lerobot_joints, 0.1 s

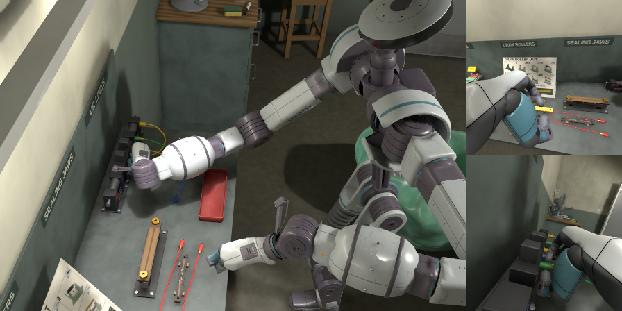R joints 53 4 -37 57 -35 -109 124, 822 -233 56, 32 -43 -84, -23 -90 37, 10, tips 23 37 132, 26 81 135, 9 54 85. L joints 101 100 -94 127 75 -44 57, 521 436 335, 12 -42 -90, -96 -26 -1, 11, tips 24 -36 133, 26 -80 135, 9 -55 92. Torso joints 554. Base. Camera 654 1234 1464, -11 -72 -68, -99 10 5
{"right_j1.pos": 52.8, "right_j2.pos": 4.3, "right_j3.pos": -37.5, "right_j4.pos": 57.4, "right_j5.pos": -35.1, "right_j6.pos": -109.1, "right_j7.pos": 123.7, "right_grip.pos": 9, "right_thumb_x.pos": 22.6, "right_thumb_y.pos": 36.8, "right_thumb_z.pos": 132.5, "right_index_x.pos": 25.9, "right_index_y.pos": 80.6, "right_index_z.pos": 135.2, "right_middle_x.pos": 8.6, "right_middle_y.pos": 54.4, "right_middle_z.pos": 84.8, "left_j1.pos": 100.9, "left_j2.pos": 100.0, "left_j3.pos": -93.7, "left_j4.pos": 127.4, "left_j5.pos": 75.3, "left_j6.pos": -44.5, "left_j7.pos": 57.2, "left_grip.pos": 9, "left_thumb_x.pos": 23.9, "left_thumb_y.pos": -36.1, "left_thumb_z.pos": 133.0, "left_index_x.pos": 25.8, "left_index_y.pos": -80.5, "left_index_z.pos": 135.4, "left_middle_x.pos": 8.8, "left_middle_y.pos": -54.6, "left_middle_z.pos": 92.4, "t1.pos": 553.8, "forward.pos": 0.0, "left.pos": 0.0, "turn_left.pos": 0.0}

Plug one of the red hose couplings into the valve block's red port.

{"right_j1.pos": 52.4, "right_j2.pos": 4.5, "right_j3.pos": -37.5, "right_j4.pos": 58.8, "right_j5.pos": -35.3, "right_j6.pos": -110.0, "right_j7.pos": 123.2, "right_grip.pos": 10, "right_thumb_x.pos": 22.7, "right_thumb_y.pos": 36.0, "right_thumb_z.pos": 132.6, "right_index_x.pos": 25.9, "right_index_y.pos": 81.0, "right_index_z.pos": 135.2, "right_middle_x.pos": 8.6, "right_middle_y.pos": 54.0, "right_middle_z.pos": 92.0, "left_j1.pos": 100.6, "left_j2.pos": 99.5, "left_j3.pos": -94.0, "left_j4.pos": 127.4, "left_j5.pos": 75.1, "left_j6.pos": -43.9, "left_j7.pos": 57.0, "left_grip.pos": 10, "left_thumb_x.pos": 23.9, "left_thumb_y.pos": -35.1, "left_thumb_z.pos": 133.0, "left_index_x.pos": 25.8, "left_index_y.pos": -81.5, "left_index_z.pos": 135.4, "left_middle_x.pos": 8.8, "left_middle_y.pos": -54.7, "left_middle_z.pos": 92.6, "t1.pos": 553.9, "forward.pos": 0.3, "left.pos": 0.0, "turn_left.pos": 0.0}
